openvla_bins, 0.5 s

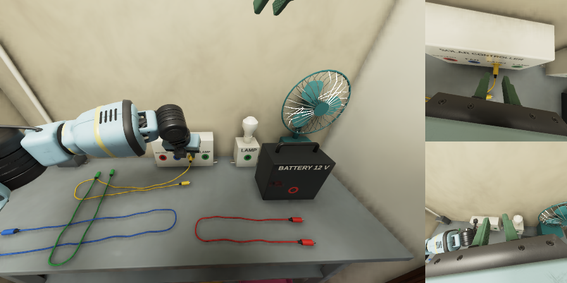R 95 -229 234, -27 -1 96, 95 -17 26, 28. L -93 48 540, 4 45 89, 100 4 -7, 28. Base. Camera 1291, 0 -84 -54

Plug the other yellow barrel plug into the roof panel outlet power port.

128 128 128 128 128 128 64 120 140 118 129 207 180 64 128 128 128
